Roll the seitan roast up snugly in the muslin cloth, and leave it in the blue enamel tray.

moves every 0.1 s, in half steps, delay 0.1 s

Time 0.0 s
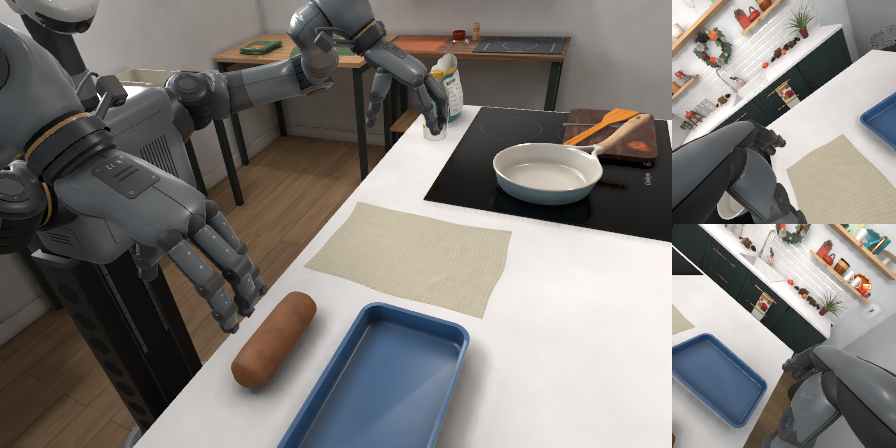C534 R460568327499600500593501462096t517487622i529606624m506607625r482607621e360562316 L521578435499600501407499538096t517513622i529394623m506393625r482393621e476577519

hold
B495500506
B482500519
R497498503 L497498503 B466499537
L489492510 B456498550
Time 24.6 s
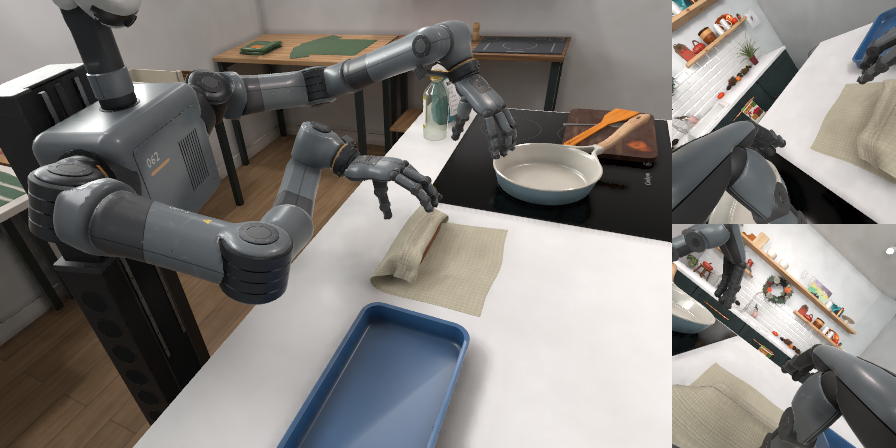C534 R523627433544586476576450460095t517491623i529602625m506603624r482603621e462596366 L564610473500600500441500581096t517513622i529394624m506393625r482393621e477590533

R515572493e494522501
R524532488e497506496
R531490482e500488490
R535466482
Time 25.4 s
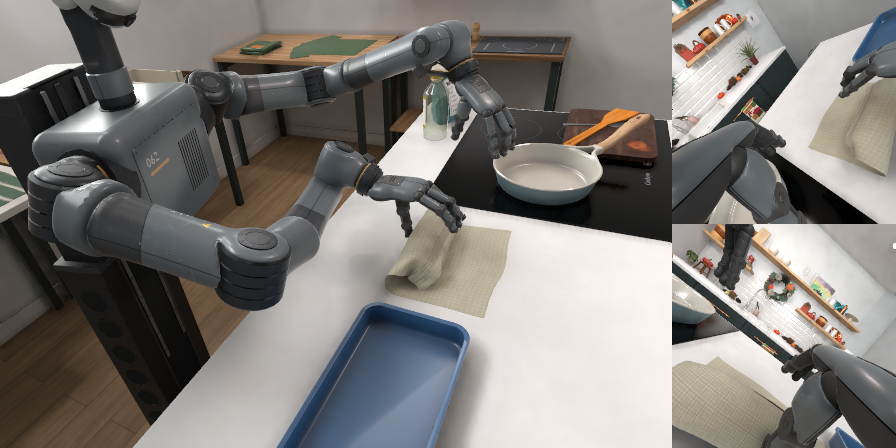C534 R535627427544586476576450460096t517490623i529602625m506603624r482603621e462593363 L564610473500600500441500581096t517513622i529394624m506393625r482393621e477590533

R545476476e503478493
R548480473e503478493
R550484473e501486496
R550488473e502490500
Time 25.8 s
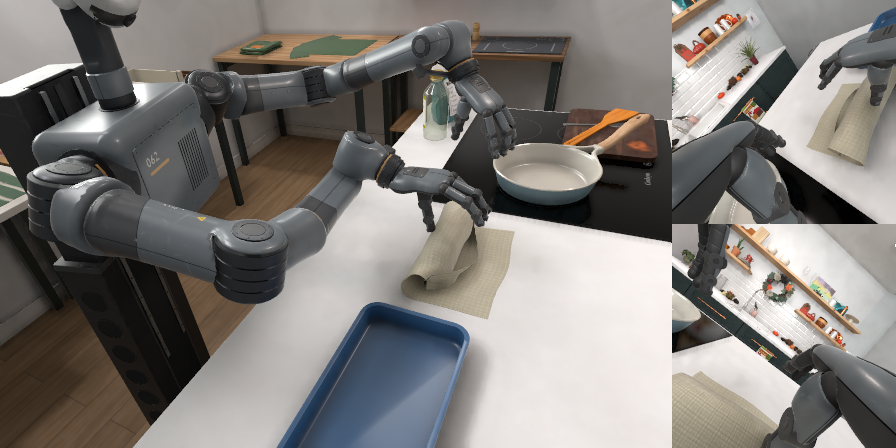C534 R547622421544587476577450459096t517490623i529602625m506603624r482603621e463589362 L564610473500600500441500581096t517513622i529394624m506393625r482393621e477590533

R548492473e502490500
R548498473e502492502
R546498474
R537482481
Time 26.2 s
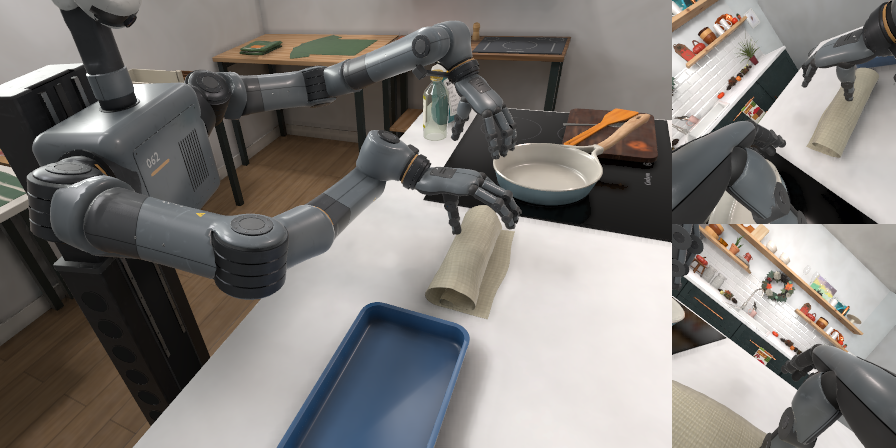C534 R557621415544587476576450459095t517491623i529602625m506603624r482603621e463587362 L564610473500600500441500581096t517513622i529394624m506393625r482393621e477590533

R519468491
R480474512
R444490528
R440500531e497500492
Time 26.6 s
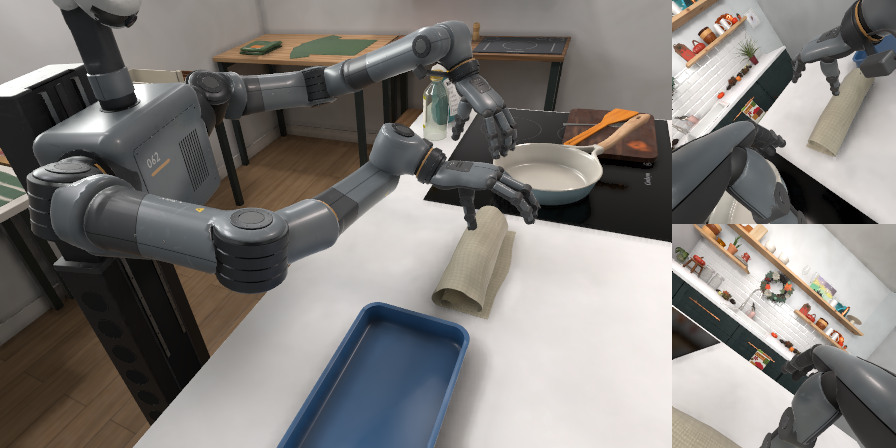C534 R556617416544586476576450460095t517491623i529602625m506603624r482603621e463587362 L564610473500600500441500581096t517513622i529394624m506393625r482393621e477590533

R455504522
R476504512
hold
hold
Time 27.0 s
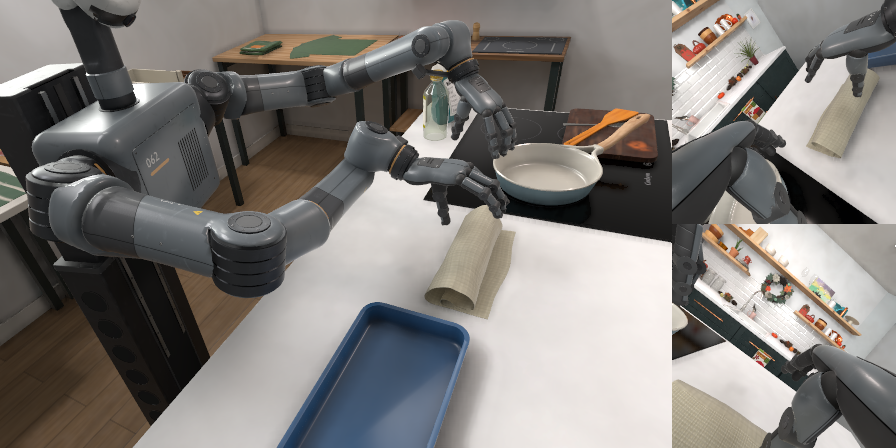C534 R548617420545586476576449459095t517491623i529602625m506603624r482603621e463587361 L564610473500600500441500581096t517513622i529394624m506393625r482393621e477590533

hold
hold
hold
hold
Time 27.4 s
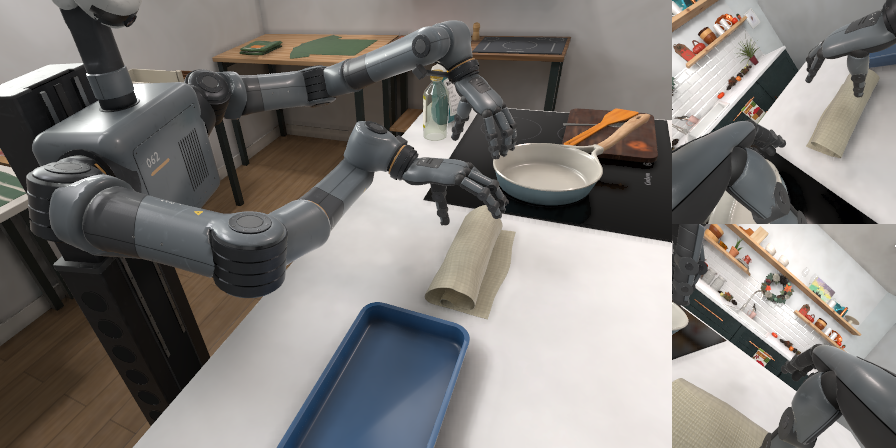C534 R548617420544586476576450459095t517491623i529602625m506603624r482603621e463587361 L564610473500600500441500581096t517513622i529394624m506393625r482393621e477590533

hold
hold
hold
hold
